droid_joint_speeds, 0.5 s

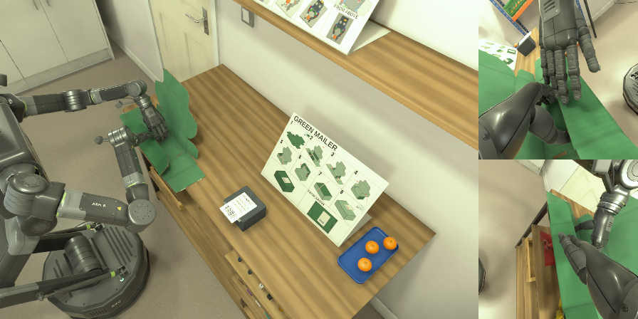R joints 57 31 -62 119 48 -81 20, 412 -36 854, 2 -12 -99, 61 79 -8, 30, tips 55 104 74, 27 144 96, 2 155 100, -15 144 99, -41 123 85. L joints 61 21 -50 76 80 -80 -49, 522 44 837, 0 -1 -100, -1 100 -1, 73, tips 15 -3 124, 20 -90 126, 5 -90 125, -12 -91 121, -28 -93 108. Torso joints 251. Base. Camera 204 -1021 1932, 38 51 -78, 80 -60 0

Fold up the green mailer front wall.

[0.03, 0.02, 0.06, 0.11, 0.04, -0.06, 0.07, 0.74, 0.000, 0.000, 0.000, 0.000, 0.000, 0.000, 0.005, -0.006, 0.004, -0.006, 0.002, -0.002, 0.000, 0.000, 0.000, 0.00, 0.00, 0.00, 0.02, 0.00, 0.00, 0.01, 0.25, 0.000, 0.000, 0.000, 0.000, 0.000, 0.000, 0.000, 0.000, 0.000, 0.000, 0.000, 0.000, 0.000, 0.000, 0.000, 0.000, 0.000, 0.000, 0.000]
